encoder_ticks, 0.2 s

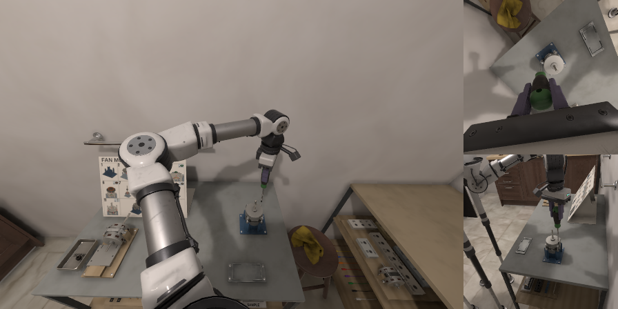R joints -22 109 86 103 70 89 -133, 656 -254 285, 0 0 -100, -79 62 0, 31. Torso joints 658. Base. Camera 255 -20 706, 79 -19 -58, -23 -97 0
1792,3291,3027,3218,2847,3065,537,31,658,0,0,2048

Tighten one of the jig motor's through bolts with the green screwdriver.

1781,3299,3038,3236,2844,3051,319,22,659,0,0,2048
